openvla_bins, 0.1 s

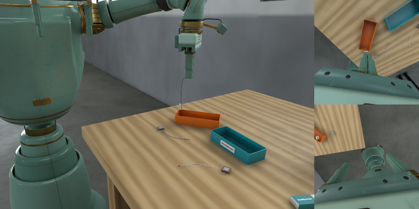R -232 -188 597, -1 94 35, -81 20 -55, 110. L 97 -93 713, -1 94 35, -32 33 -89, 1. Camera 323, 1 -94 -35

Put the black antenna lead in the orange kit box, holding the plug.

128 128 128 128 128 128 255 130 137 131 128 128 128 10
